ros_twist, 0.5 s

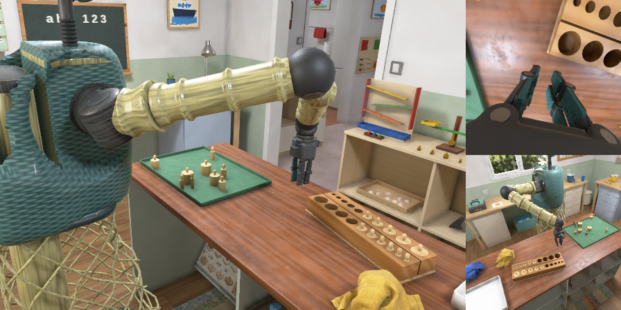R 718 -316 144, 0 1 -100, -21 -98 0, 24. Base. Camera -284 -1191 727, 57 74 -36, 80 -60 3

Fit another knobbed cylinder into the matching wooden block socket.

twist: {linear: {x: -0.094, y: 0.213, z: 0.001}, angular: {x: -0.01, y: 0.01, z: 0.00}}
gripper: {position: 0.024}
cmd_vel: {linear: {x: 0.000, y: 0.000}, angular: {z: 0.000}}
